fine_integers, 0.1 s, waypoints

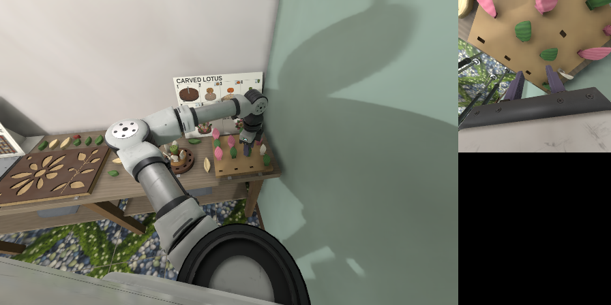R 696 -1 899, 0 -1 -100, 94 -33 0, 44. Base. Camera 247 12 1389, 64 11 -76, 16 -99 0
69629,-57,89877,25580,18127,-154,4430,0,0,0

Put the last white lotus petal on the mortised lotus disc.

73494,-4871,89829,30086,8797,-73,4430,-12,60,0
